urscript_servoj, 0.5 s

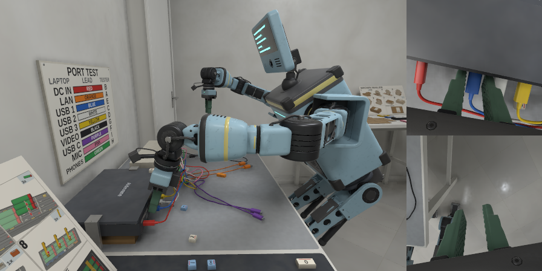R joints 146 49 -90 100 -73 102 -148, 511 -260 207, 3 2 -100, 35 -94 0, 23. L joints 126 56 -91 66 88 -73 11, 668 485 57, 32 0 -95, 0 -100 0, 22. Torso joints 304. Base. Camera 513 1049 398, 2 -97 -25, -100 -2 -3
servoj([2.5567, 0.8512, -1.5758, 1.7370, -1.2724, 1.7832, -2.5790]) # right
rq_move(202) # right
servoj([2.2004, 0.9694, -1.5936, 1.1441, 1.5322, -1.2680, 0.1870]) # left
rq_move(205) # left
set_torso([0.304])
set_base([0.000, 0.000, 0.0000])

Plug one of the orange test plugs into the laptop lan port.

servoj([2.2103, 0.9762, -1.5865, 1.1570, 1.5250, -1.2717, 0.1918]) # left
rq_move(202) # left
set_base([0.000, 0.000, -0.0001])
